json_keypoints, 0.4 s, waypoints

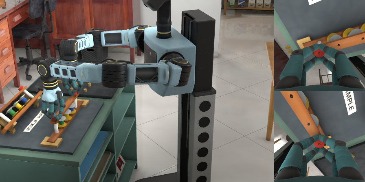R 455 -124 110, -1 0 -100, 58 -82 -1, 0, tips 19 -7 130, 19 4 130, -19 6 131, -19 -5 130. L 562 86 109, 0 0 -100, -71 -70 0, 0, tips 19 4 129, 19 -7 131, -19 -6 129, -19 6 130. Base. Camera 603 1657 947, -22 -87 -43, -97 26 -2
{"right": {"points": [456.0, -124.3, 230.5, 449.3, -116.0, 110.5, 460.9, -132.4, 110.4], "thumb": [19.0, -6.8, 130.0], "index": [18.6, 4.3, 129.7], "middle": [-18.6, 5.6, 130.6], "ring": [-18.6, -5.4, 130.5]}, "left": {"points": [563.0, 86.1, 229.4, 555.3, 79.3, 109.4, 569.6, 93.4, 109.4], "thumb": [18.9, 4.2, 129.4], "index": [18.6, -7.5, 130.7], "middle": [-18.6, -5.7, 129.1], "ring": [-18.6, 6.0, 130.5]}, "base": [0.0, 0.0, 0.000]}

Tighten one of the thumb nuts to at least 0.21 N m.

{"right": {"points": [455.3, -124.0, 231.2, 448.8, -115.6, 111.2, 460.1, -132.1, 111.1], "thumb": [18.7, 3.4, 125.2], "index": [18.6, -11.6, 120.8], "middle": [-18.6, -11.9, 121.1], "ring": [-18.6, 11.5, 121.2]}, "left": {"points": [562.1, 85.4, 230.0, 552.2, 84.1, 110.0, 571.8, 88.1, 110.0], "thumb": [19.0, -4.5, 124.8], "index": [18.6, 11.3, 120.8], "middle": [-18.6, 8.3, 121.8], "ring": [-18.6, -11.5, 120.6]}}
